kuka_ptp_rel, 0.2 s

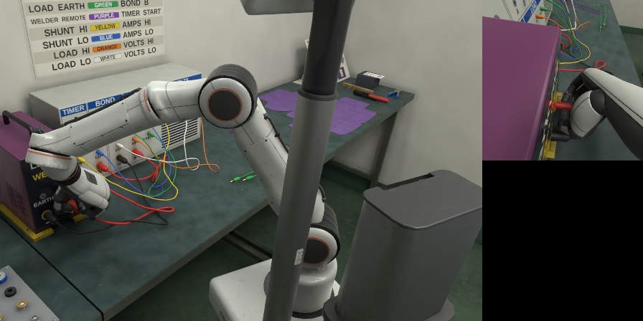R joints -56 28 92 -53 76 139, 517 445 44, 34 36 -87, 19 -93 -31, 2, tips 19 50 152, 26 83 156, 9 64 89, -15 61 80, -31 60 72. Torso joints 410. Base. Camera -440 486 717, 75 -44 -49, -47 -88 8

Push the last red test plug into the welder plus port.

GRIP(0.0)
